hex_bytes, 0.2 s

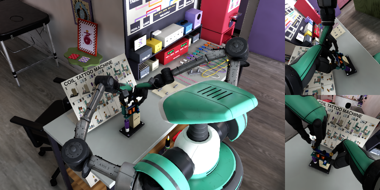R -28 890 992, -30 90 -31, -77 -4 64, 3, tips 15 34 124, 16 59 125, 6 45 63, -10 43 56, -22 42 51. L -79 843 936, 3 100 2, -62 4 -78, 3, tips 14 -35 124, 16 -60 126, 6 -45 69, -10 -42 62, -22 -41 55. Base. Camera 1950, 0 65 76, 100 0 0

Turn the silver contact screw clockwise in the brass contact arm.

800800800800800800FFF800800800800800800800800800800800800800800800800800800800800800FFF7EF7F380181C800801800800800800800800800800800800800800
